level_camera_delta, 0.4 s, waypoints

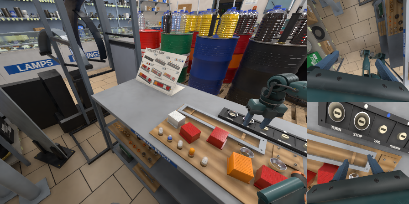R 453 394 385, 1 100 1, 97 -1 -23, 56. L -449 126 169, 1 100 0, 96 -1 27, 110. Base. Head -16 35. Camera 482, 0 57 82, 100 0 0

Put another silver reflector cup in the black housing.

R439512408499500500500 L500500500 B500500500
